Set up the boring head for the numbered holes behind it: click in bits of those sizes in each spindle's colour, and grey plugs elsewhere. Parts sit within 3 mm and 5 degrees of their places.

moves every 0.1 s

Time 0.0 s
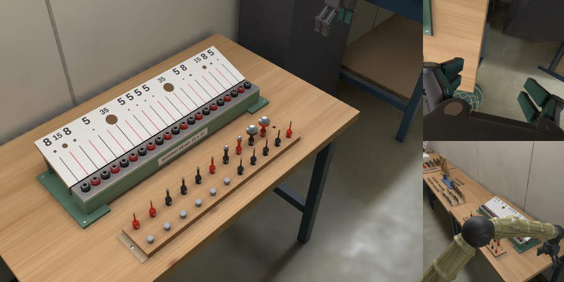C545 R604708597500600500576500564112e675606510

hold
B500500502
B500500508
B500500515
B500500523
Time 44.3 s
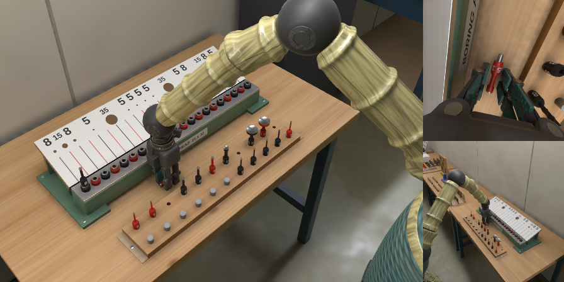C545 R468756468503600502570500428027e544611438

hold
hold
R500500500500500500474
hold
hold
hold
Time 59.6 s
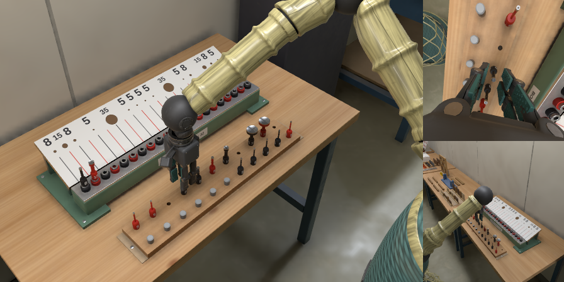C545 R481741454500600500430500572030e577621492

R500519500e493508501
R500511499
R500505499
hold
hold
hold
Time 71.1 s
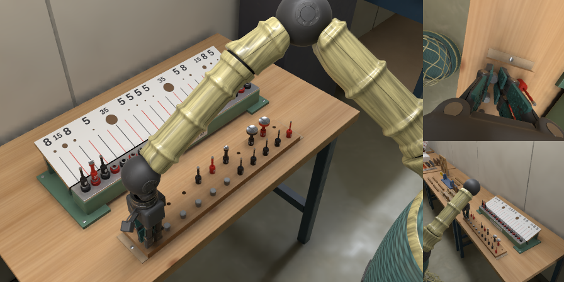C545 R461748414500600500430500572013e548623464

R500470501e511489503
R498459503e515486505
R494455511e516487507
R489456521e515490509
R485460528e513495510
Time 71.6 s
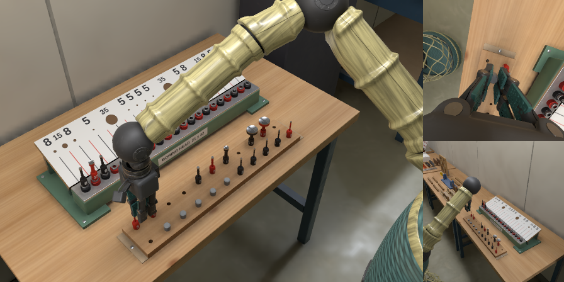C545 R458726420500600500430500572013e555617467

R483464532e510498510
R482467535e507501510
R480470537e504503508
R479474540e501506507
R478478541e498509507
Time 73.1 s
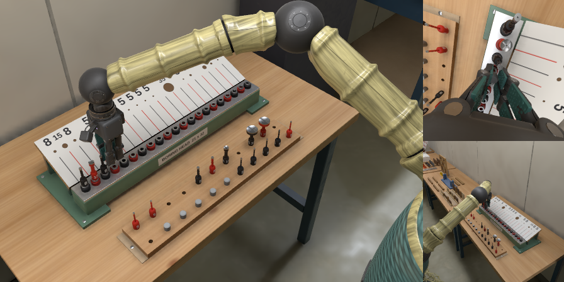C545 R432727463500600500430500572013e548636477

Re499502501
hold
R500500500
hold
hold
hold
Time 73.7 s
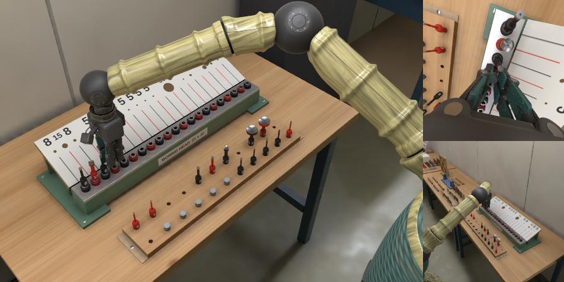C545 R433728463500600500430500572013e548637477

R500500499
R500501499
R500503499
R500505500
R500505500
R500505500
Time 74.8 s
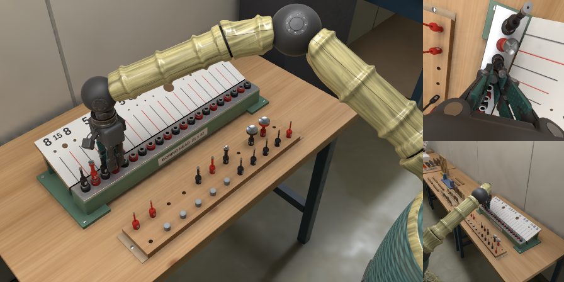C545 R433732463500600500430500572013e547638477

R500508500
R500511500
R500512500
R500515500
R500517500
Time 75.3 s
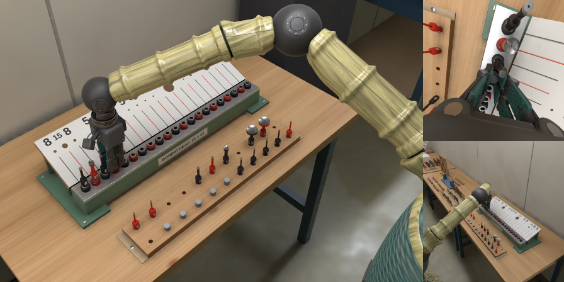C545 R433732463499600500430500572013e547639477

R500520500
R500522500
R499502500
hold
R499502500500500500500
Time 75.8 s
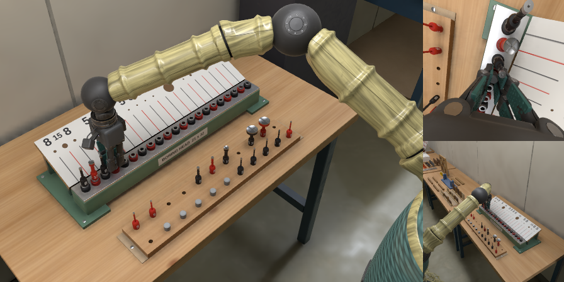C545 R433732463500600500430500572013e547638477

hold
hold
hold
R500500500
R500498500
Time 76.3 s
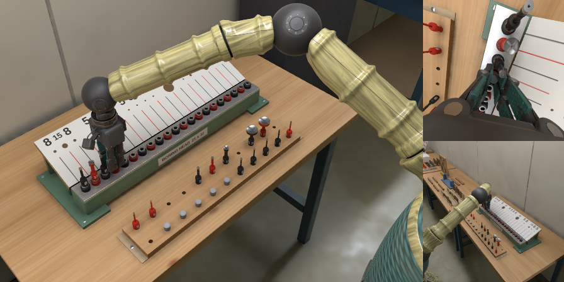C545 R433732463500600500430500572013e547638477

hold
hold
R500499500
hold
hold
hold
R500500500
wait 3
R500500500500500500517
hold
hold
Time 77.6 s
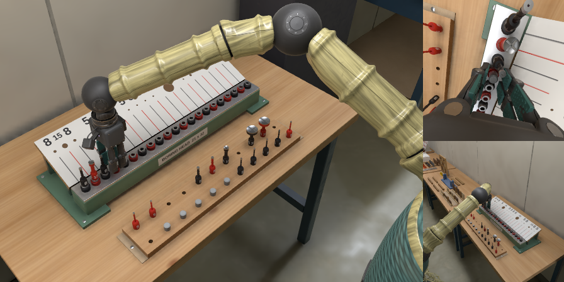C545 R433732463500600500430500572031e547638477

hold
R500498499
R500490499
R501480500
R507467500
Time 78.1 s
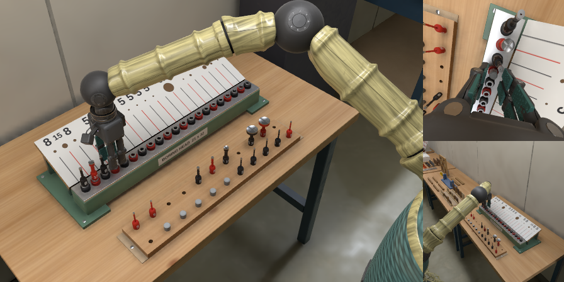C545 R433727463500600500430500572030e548636476

R516460501
R528461503e529473510
R540469504e537473516
R547478505500500499500e542474519
R551484505e544476519
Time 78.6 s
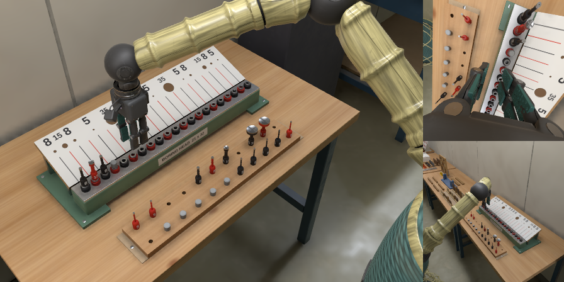C545 R452710465499600500430499572030e565621482

R553490505e545479519
R553495506e546483519
R553499506e546487519
R554503506
R553506505
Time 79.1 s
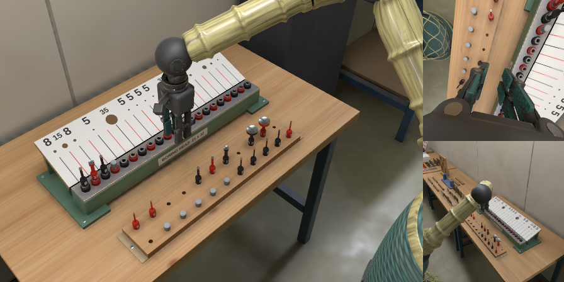C545 R480708468499600500430499572030e590612492

R553509505
R552512505e543499517
R551516506e542503518
R550521506
R547525505
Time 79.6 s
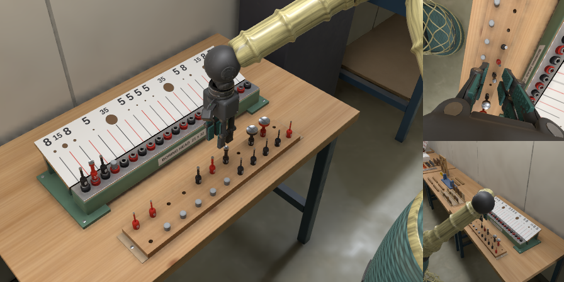C545 R508717471499600500430499572030e613611500

R542531503
R535538503e518512514
R523545503e503515513
R511547501e489515509
R503542499e483513506
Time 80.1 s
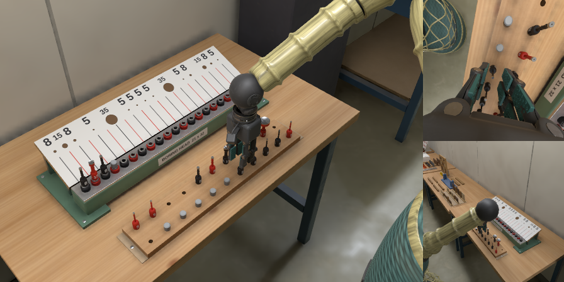C545 R521739472500600500430500572030e619617506

R500533499
R500522500
R501513500
R500505499
R500501499
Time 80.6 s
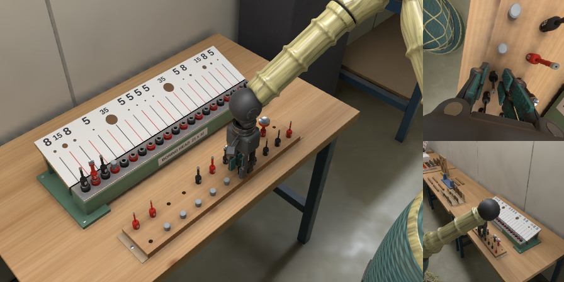C545 R521748472500600500430500572030e614621508

hold
hold
R499503499
R499505499
R500505499
R500504499
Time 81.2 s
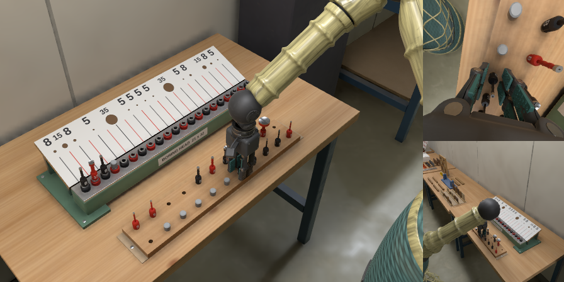C545 R521749472500600500430500572030e612621507

hold
hold
R500500500500500500470
hold
hold
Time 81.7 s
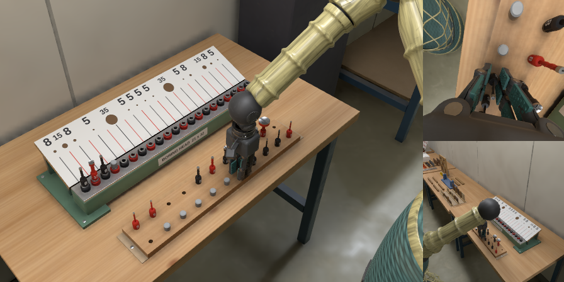C545 R521750472500600500430500572014e612621508

hold
R500498500
R500491500
R500481499e511496500
R497466499e516491498
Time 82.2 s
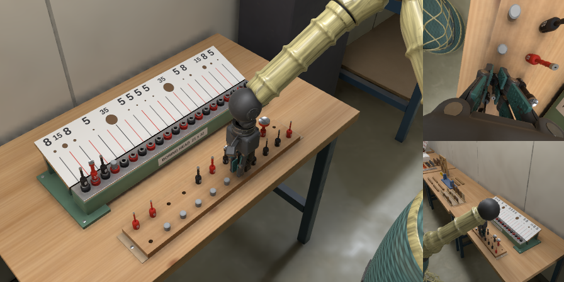C545 R521746472500600500430500572013e614620507

R493454499e516486494
R481452499e504486490
R467457498e489488488
R456467497e474492487
R451474497e465495487
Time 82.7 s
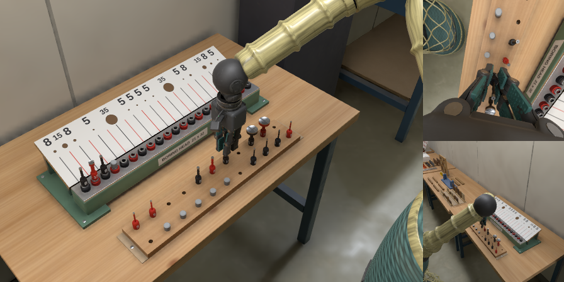C545 R508724472500600500430500572013e613614502

R448481497e460499487
R446485498e458501486
R445490497e456505485
R444492497e456508485
R444495497e455510484
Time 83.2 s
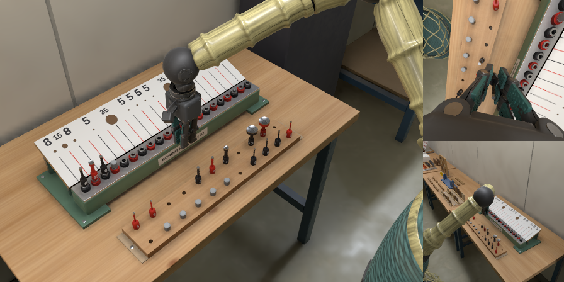C545 R479716470501600500430501572013e589616495

R444498497e455513483
R444502498e454516482
R444504498e454520481
R447509498e456522481
R452514498e459524482
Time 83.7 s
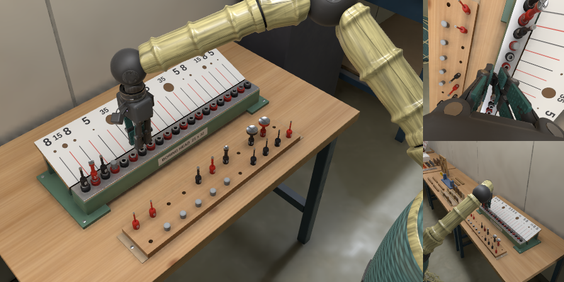C545 R449717469501600499430501572013e564626485

R464518499e469522487
R478521500
R491519500
R498514500
R501508500
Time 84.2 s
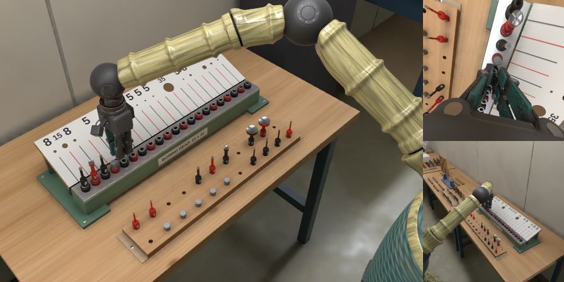C545 R438727468500600500430500572013e553634481

hold
hold
R500499500
hold
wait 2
R500502500
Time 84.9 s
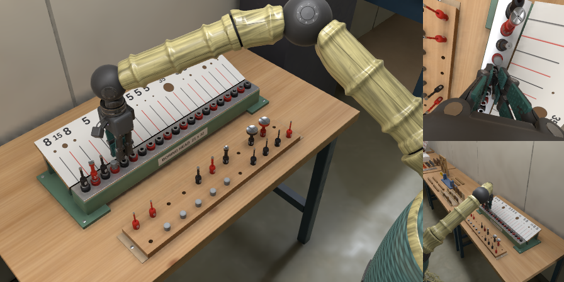C545 R438728468500600500430500572013e553634481

R500504500
R500506500
R500505500
R500505500
R500506500
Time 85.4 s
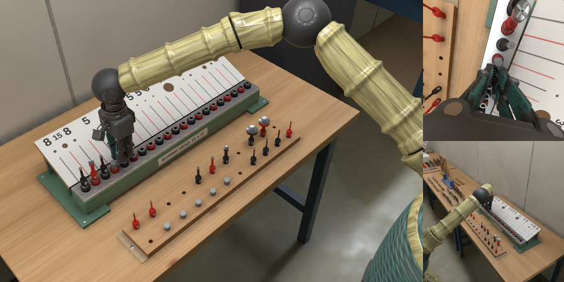C545 R438730468500600500430500572013e552635481

R500506500
R500507500
R500507500
R500509500
R500510500
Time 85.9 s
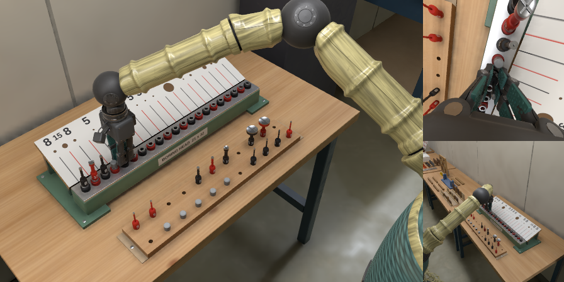C545 R438733468500600500430500572013e552636481

R500510500
R500511500
R500514500
R500516500
R500519500e497510504
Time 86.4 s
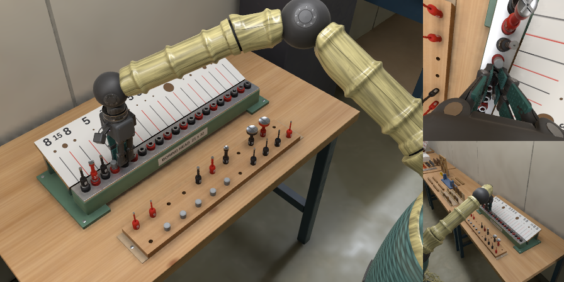C545 R438733468499600500430500572013e552636481

R500521500
R499502501
R499502500
hold
hold
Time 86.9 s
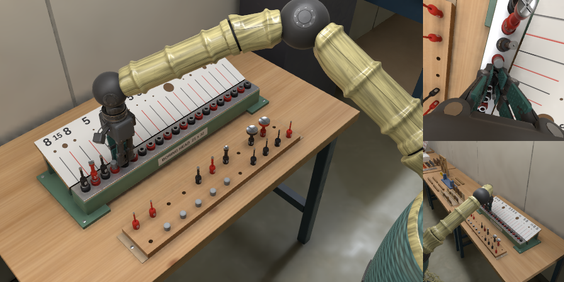C545 R438733468500600500430500572013e552636481

R499502500
hold
R500501500
R500500500
R500498500
hold
hold
R500498500500500500517
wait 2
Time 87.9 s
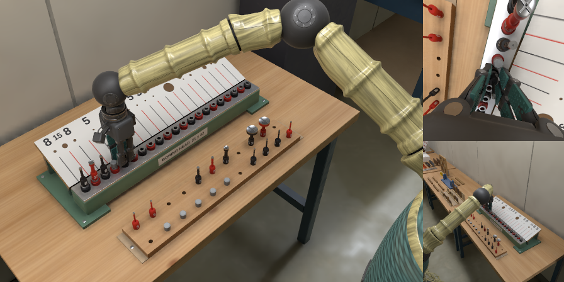C545 R438732469500600500430500572027e552636481

R500500499
R500498499
R500491499
R500480500
R500466500
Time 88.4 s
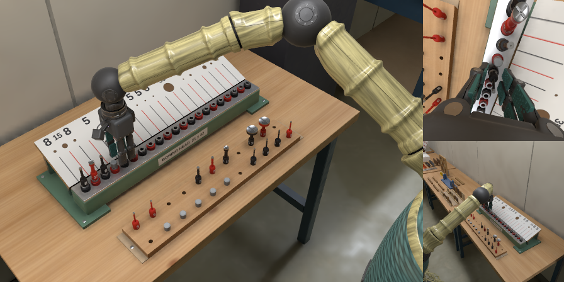C545 R438728469500600500430500572030e553634481

R501458499
R501459498
R503467495
R510479486e510485498
R518490474e514484500
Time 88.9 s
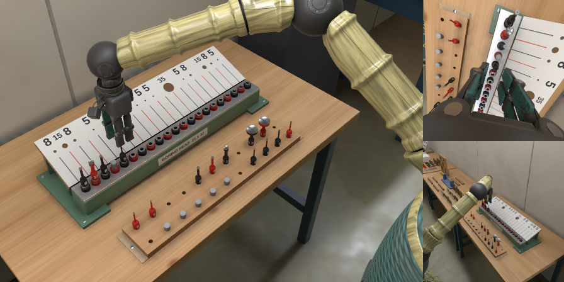C545 R440710466500600500430500572030e557625478

R526501464e515482499
R529510460e515482498
R530517459e512485497
R529521460e508488496
R528524461e505491495
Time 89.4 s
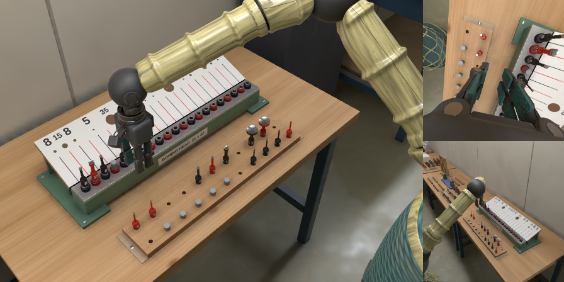C545 R455716445500600501430500572030e564616476

R527527462e502493494
R526530464e498496493
R523533467e494498493
R520538471e489503492
R516541478e487507493
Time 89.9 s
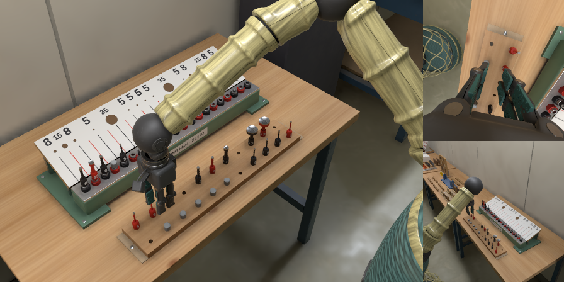C545 R469733427500600500430500572030e562614472

R509539488e486511496
R503531495e487512498
R501522499
R500512500
R500505500
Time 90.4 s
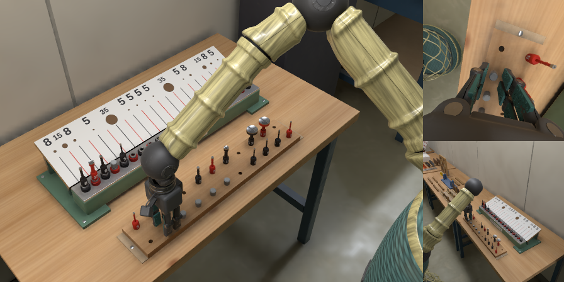C545 R471748424500600500430500572030e556619470

hold
hold
hold
R500502499
R500504499
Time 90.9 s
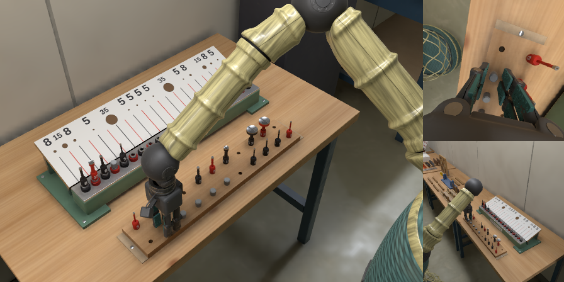C545 R471749424500600500430500572030e556619470

R500505500
R500503500
hold
R500500500500500500470
hold
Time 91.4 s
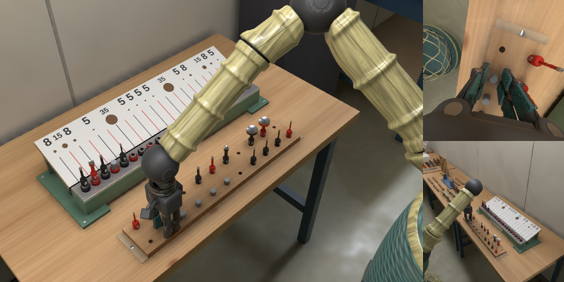C545 R471750424500600500430500572020e555620470

hold
hold
R500499499
R500492499
R500481500
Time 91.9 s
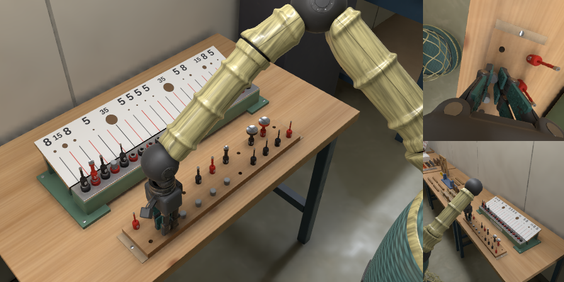C545 R471748424500600500430500572013e556619470

R500465501e515486504
R498453504e520484506
R493450513e521486507
R489453522e519491509
R484458531e514497511
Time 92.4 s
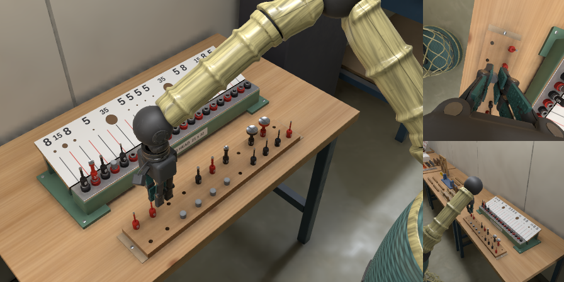C545 R467724431500600500430500572013e566612473

R480464537e510501511
R477471542e505505511
R476476545e501509510
R475482546e497511509
R475486547e494514508
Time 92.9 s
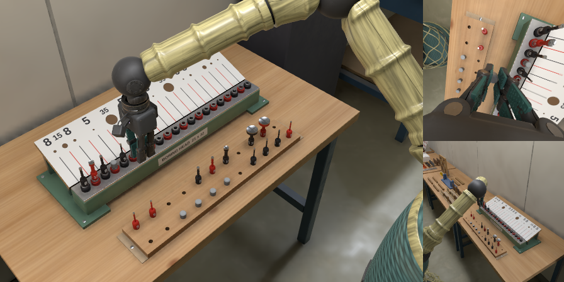C545 R455710454501600499430501572013e567616479

R475490547e491515507
R476495545e489517506
R480501537e489516505
R485509527e490515503
R492520514e492513503
